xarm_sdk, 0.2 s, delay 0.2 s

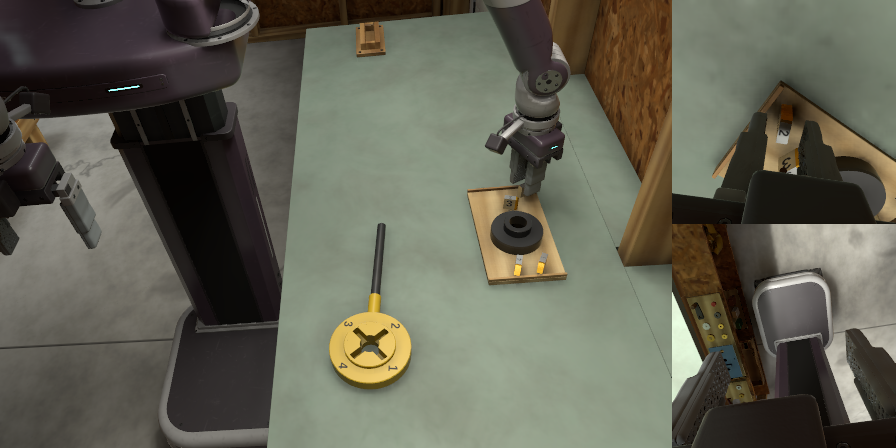R 350 4 282, 0 0 -100, 0 -100 0, 94. L 67 658 42, 0 1 -100, 91 42 0, 28. Base. Camera 829 396 757, -70 -7 -71, 1 99 -11
right.set_servo_cartesian([349.6, 3.7, 281.8, 179.9, 0.1, 0.0])
right.set_gripper_position(850)
left.set_servo_cartesian([67.0, 657.7, 42.3, 179.9, -0.3, 115.1])
left.set_gripper_position(253)
base.move(0.0, 0.0, 0.0)

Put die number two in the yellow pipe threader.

right.set_servo_cartesian([349.6, 3.4, 281.7, 179.9, 0.1, 0.0])
left.set_servo_cartesian([66.7, 657.2, 39.9, 179.9, -0.4, 115.1])
base.move(-0.1, 0.2, 0.0)
